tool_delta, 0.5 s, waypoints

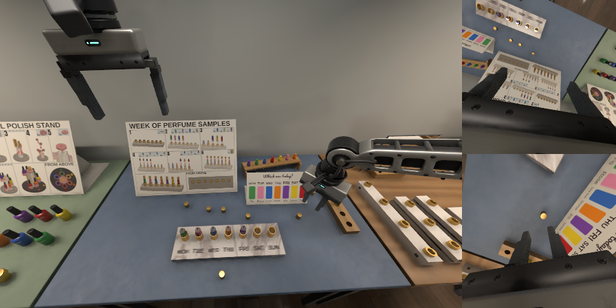R 261 438 278, 0 100 0, -70 0 71, 32. L -191 126 281, 0 100 0, -99 0 -16, 110. Base. Camera 548, 0 64 76, 100 0 0

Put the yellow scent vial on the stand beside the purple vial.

R364434527500500503500 B500500500
